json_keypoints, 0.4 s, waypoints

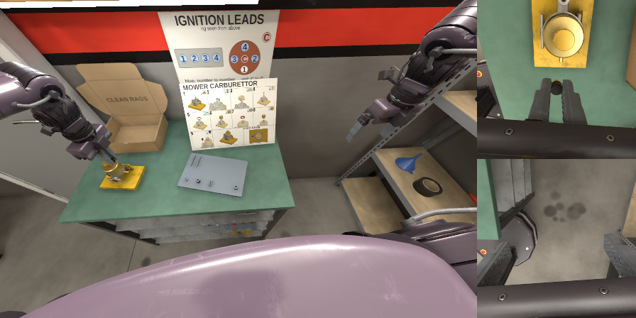R 390 -474 267, 0 0 -100, 0 -100 0, 110. L 529 374 163, 0 0 -100, 96 -29 0, 12. Base. Camera 126 -14 631, 56 -11 -82, -18 -98 0
{"right": {"points": [390.1, -473.8, 387.4, 389.9, -408.6, 267.5, 389.8, -538.6, 267.3]}, "left": {"points": [529.4, 373.9, 283.4, 544.3, 369.0, 163.4, 513.3, 378.3, 163.5]}, "base": [0.0, 0.0, 0.000]}

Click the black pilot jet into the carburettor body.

{"right": {"points": [390.1, -473.3, 387.3, 389.9, -408.1, 267.4, 389.9, -538.1, 267.2]}, "left": {"points": [554.5, 458.3, 273.0, 564.1, 456.3, 153.0, 544.5, 460.6, 153.1]}, "base": [0.0, 0.1, 0.000]}
